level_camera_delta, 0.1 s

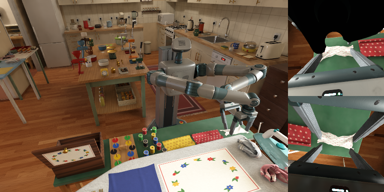R 632 800 777, 1 100 0, 97 -1 25, 116. L 617 796 829, 17 82 -55, -95 -1 -30, 120. Base. Camera 1633, -2 54 84, 100 3 0

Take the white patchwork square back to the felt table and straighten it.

R499510502500511500500 L501510504500502500500 B500500500
